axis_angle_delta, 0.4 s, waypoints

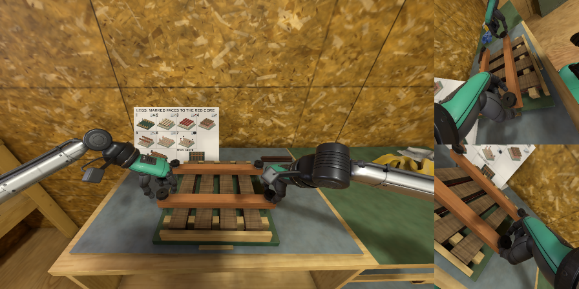R 431 -163 513, 0 1 -100, 98 18 0, 15, tips 15 28 124, 15 71 125, 6 45 63, -10 43 56, -22 42 51. L 438 168 513, 0 0 -100, -26 97 0, 29, tips 15 -16 125, 15 -77 125, 7 -43 74, -10 -40 66, -21 -39 59. Base. Head 0 26. Camera 135 0 870, 85 0 -52, 0 -100 0

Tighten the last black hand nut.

right position: 0.0 0.0 0.0; gripper: 0.0; thumb: 0.3 3.1 -1.2; index: 0.5 -3.3 -1.2; middle: 0.0 0.0 0.0; ring: 0.0 0.0 0.0; little: 0.0 0.0 0.0
left position: 0.0 0.1 0.0; rotation: 0.01 0.07 -1.00 0.5; gripper: 2.1; thumb: 0.0 -0.5 0.0; index: 0.0 0.5 0.0; middle: 0.0 0.1 0.0; ring: 0.0 0.0 0.0; little: 0.0 0.0 0.0
